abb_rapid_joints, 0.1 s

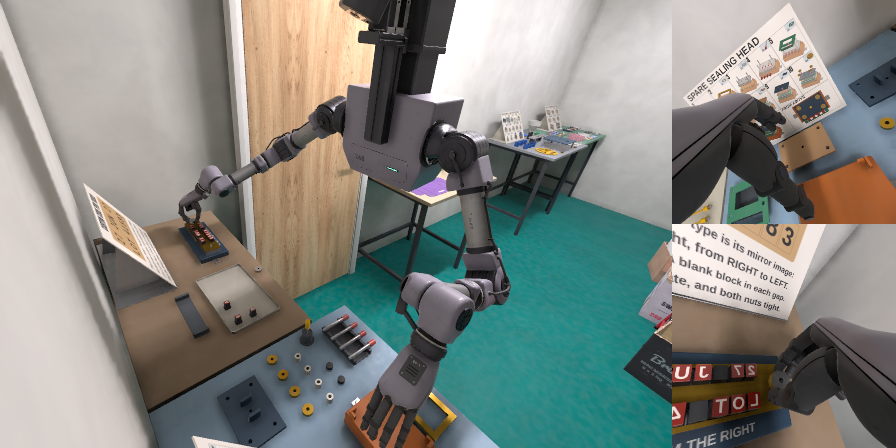R joints -16 56 76 31 -36 48, 366 -709 65, 0 0 -100, 75 -67 0, 20, tips 15 26 125, 22 61 126, 5 62 125, -12 42 56, -28 40 51. L joints 3 30 117 25 -80 13, 487 386 198, 0 0 -100, -100 0 0, 96, tips 15 12 123, 26 -105 124, 5 -106 125, -16 -106 122, -40 -102 103. Torso joints 594. Base. Camera 838 516 795, -65 -56 -51, -69 72 8
T_ROB_R: MoveAbsJ [-16.2,55.6,75.6,30.8,-36.1,48.1], vmax, fine, tool0;
T_ROB_R: g_MoveTo 20.0;
T_ROB_R: Set_thumb [14.7,26.3,124.7];
T_ROB_R: Set_index [21.7,61.0,125.7];
T_ROB_R: Set_middle [5.0,61.6,125.1];
T_ROB_R: Set_ring [-11.7,42.3,56.2];
T_ROB_R: Set_little [-27.7,39.7,51.2];
T_ROB_L: MoveAbsJ [3.3,30.2,116.7,25.2,-80.0,13.3], vmax, fine, tool0;
T_ROB_L: g_MoveTo 96.0;
T_ROB_L: Set_thumb [15.0,12.0,123.1];
T_ROB_L: Set_index [25.9,-105.4,124.4];
T_ROB_L: Set_middle [5.0,-106.2,125.3];
T_ROB_L: Set_ring [-16.1,-106.3,121.7];
T_ROB_L: Set_little [-39.7,-102.0,103.2];
Set_torso [594.2];
Set_base [0.0,0.0,0.0];

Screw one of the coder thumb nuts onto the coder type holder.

T_ROB_R: MoveAbsJ [-15.6,54.8,75.2,29.3,-37.0,49.7], vmax, fine, tool0;
T_ROB_R: g_MoveTo 5.1;
T_ROB_R: Set_thumb [16.4,38.7,121.7];
T_ROB_R: Set_index [20.7,54.0,123.7];
T_ROB_R: Set_middle [5.0,57.0,123.1];
T_ROB_R: Set_ring [-11.5,41.8,56.3];
T_ROB_R: Set_little [-27.4,39.8,51.1];
